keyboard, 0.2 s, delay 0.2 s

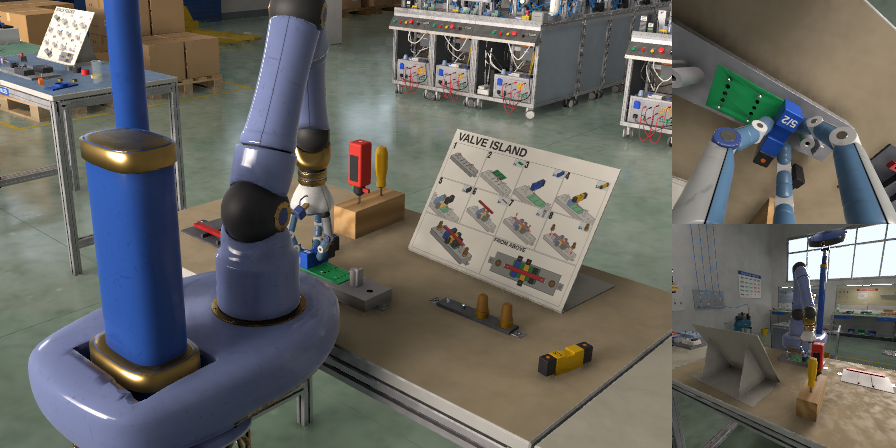R -47 650 1546, 0 100 0, -71 0 70, 28, tips 0 -22 150, 19 11 148, -19 11 147. Base. Camera 716, 0 36 93, 100 0 0

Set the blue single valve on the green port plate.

> f2 x15
